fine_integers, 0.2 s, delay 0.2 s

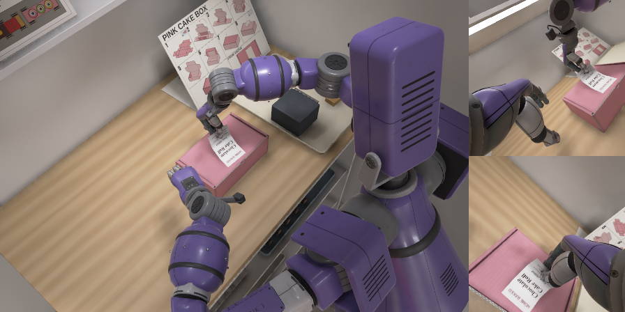R 585 8 140, -33 -10 -94, 93 11 -34, 0, tips 15 39 124, 21 51 125, 5 50 124, -13 47 121. L 476 215 187, 33 -10 -94, -90 26 -34, 62, tips 15 -8 125, 21 -85 126, 4 -85 125, -13 -86 122. Base. Camera -63 572 1178, 43 -42 -80, -72 -70 -2
58455,783,14022,-19253,-21998,4455,0,1513,3920,12377,2060,5073,12520,469,4951,12382,-1289,4741,12147,47574,21490,18655,-17418,23246,-4099,6234,1493,-799,12460,2124,-8536,12569,410,-8531,12537,-1287,-8593,12186,0,0,0

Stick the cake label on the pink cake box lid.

58987,743,11528,-20338,-23088,1467,53,1600,4926,12052,2023,4424,12275,485,4385,12076,-1288,4734,12147,47577,21488,18648,-17417,23243,-4095,6269,1503,-815,12453,2102,-8529,12558,414,-8495,12533,-1282,-8584,12185,0,-1,0
